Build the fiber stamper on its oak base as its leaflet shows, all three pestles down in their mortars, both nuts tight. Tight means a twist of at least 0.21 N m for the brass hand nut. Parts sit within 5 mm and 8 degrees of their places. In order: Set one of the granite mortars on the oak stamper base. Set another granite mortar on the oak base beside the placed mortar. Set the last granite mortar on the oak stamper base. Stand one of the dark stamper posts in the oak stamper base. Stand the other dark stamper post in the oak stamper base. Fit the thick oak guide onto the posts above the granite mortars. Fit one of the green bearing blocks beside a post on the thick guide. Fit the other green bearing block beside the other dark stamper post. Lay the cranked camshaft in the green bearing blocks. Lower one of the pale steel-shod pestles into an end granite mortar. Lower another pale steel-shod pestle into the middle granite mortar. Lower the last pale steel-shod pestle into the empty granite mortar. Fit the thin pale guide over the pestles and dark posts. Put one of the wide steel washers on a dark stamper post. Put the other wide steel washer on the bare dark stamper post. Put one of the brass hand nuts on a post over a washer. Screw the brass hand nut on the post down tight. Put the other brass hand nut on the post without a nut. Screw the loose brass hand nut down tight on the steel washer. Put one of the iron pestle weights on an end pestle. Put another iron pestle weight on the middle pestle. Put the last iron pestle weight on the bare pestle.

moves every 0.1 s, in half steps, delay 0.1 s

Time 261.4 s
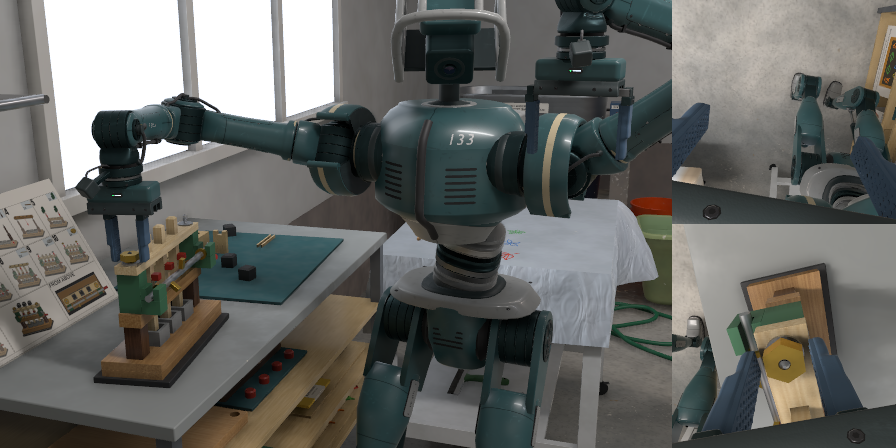C515 R412601566501600501400501507039e422554640 L583554523500600500413500549110e648524548

R500500500500460500500
hold
hold
hold
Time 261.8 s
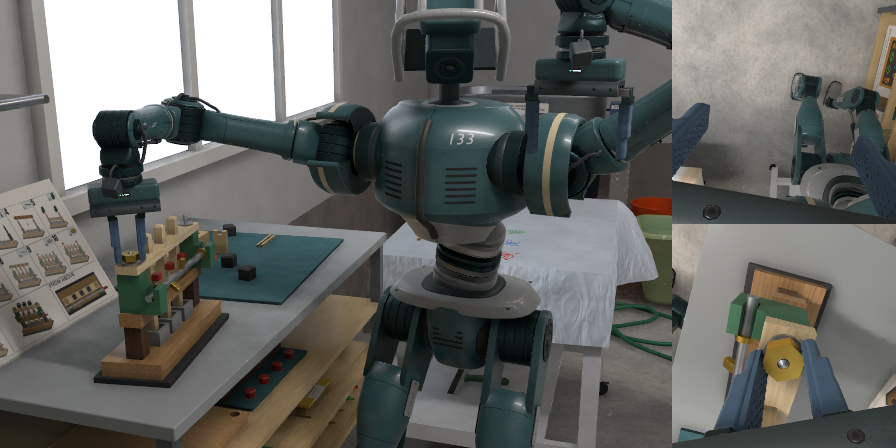C515 R412601566500600501405500470027e422553640 L583554523500600500413500549110e648524548

hold
R500500500500522500500
R500500500500558500500
R500500500500582500500
